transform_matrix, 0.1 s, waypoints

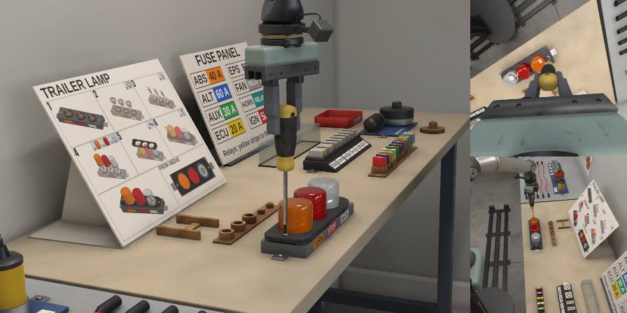R 366 -421 207, 0 0 -100, 92 -40 0, 31. Camera 1404 18 425, -87 -44 -23, -44 90 -4
matrix: 0.398 0.917 0.001 0.366 0.917 -0.398 -0.003 -0.421 -0.003 0.002 -1.000 0.207; gripper: 0.031

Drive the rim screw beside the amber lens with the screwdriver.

matrix: 0.259 0.966 0.002 0.366 0.966 -0.259 -0.002 -0.422 -0.001 0.002 -1.000 0.207; gripper: 0.023
